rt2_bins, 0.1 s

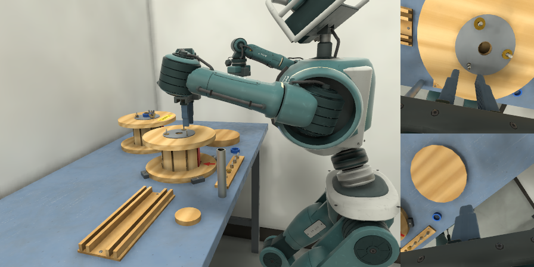R 355 -433 218, 0 0 -100, -47 -88 0, 0. L 444 -6 186, 1 0 -100, 0 -100 0, 29. Base. Camera 81 904 424, 32 -91 -28, -95 -32 -5

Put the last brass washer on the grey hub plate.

0 128 128 128 128 128 128 255 109 128 124 128 128 128 188 128 128 128
